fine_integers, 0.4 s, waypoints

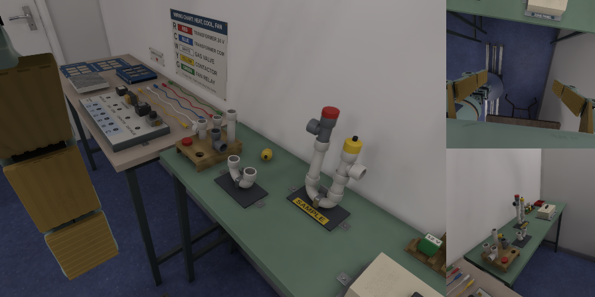R 504 -452 347, 0 0 -100, 0 -100 0, 176. Camera 512 -493 517, 50 65 -58, 79 -61 1
50385,-45184,34728,31415,1,1,17598

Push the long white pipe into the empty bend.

51534,-43930,34423,31412,146,1,13592
